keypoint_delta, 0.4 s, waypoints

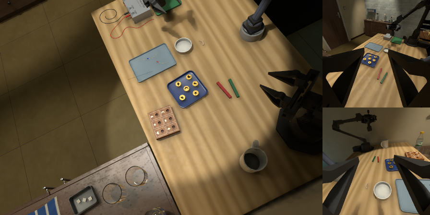R -74 727 692, 55 10 -83, -84 8 -54, 66. L 206 636 297, -78 21 59, 61 1 80, 45. Camera 938, -15 93 34, 99 16 0

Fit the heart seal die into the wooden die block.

R500500500 L386566577539564496532559515
